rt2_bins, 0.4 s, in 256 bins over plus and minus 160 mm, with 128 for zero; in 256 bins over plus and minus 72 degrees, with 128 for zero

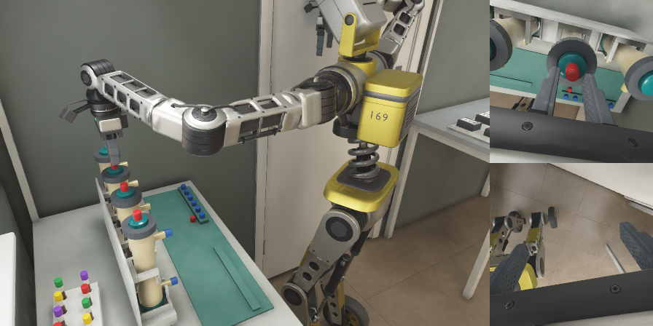R 275 -318 1226, 3 -7 -100, 13 -99 7, 110. L 446 526 1073, 0 0 -100, 89 -45 0, 28. Base. Camera -291 1003 1503, 50 -72 -48, -82 -58 1

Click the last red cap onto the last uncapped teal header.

0 128 128 128 128 128 128 0 114 90 136 128 128 128 189 128 128 128
